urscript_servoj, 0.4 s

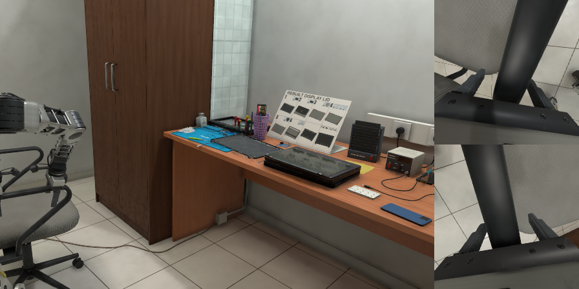R joints 72 25 -119 52 -63 38 -101, 551 -185 623, 14 28 -95, 88 40 25, 90. L joints 74 -1 -122 66 68 -57 20, 469 -1 630, 24 9 -97, -86 -43 -26, 90. Torso joints 338. Base. Camera -983 -585 1320, 94 -19 -29, -19 -98 4
servoj([1.2598, 0.4319, -2.0791, 0.9025, -1.0923, 0.6555, -1.7587]) # right
rq_move(47) # right
servoj([1.2877, -0.0214, -2.1350, 1.1583, 1.1918, -0.9983, 0.3517]) # left
rq_move(47) # left
set_torso([0.338])
set_base([0.000, 0.000, 0.0000])

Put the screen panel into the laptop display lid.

servoj([1.3142, 0.4739, -2.0976, 0.9841, -1.1121, 0.6615, -1.7156]) # right
servoj([1.3323, -0.0063, -2.1242, 1.2519, 1.1861, -1.0396, 0.3789]) # left
set_base([0.000, 0.000, 0.0001])
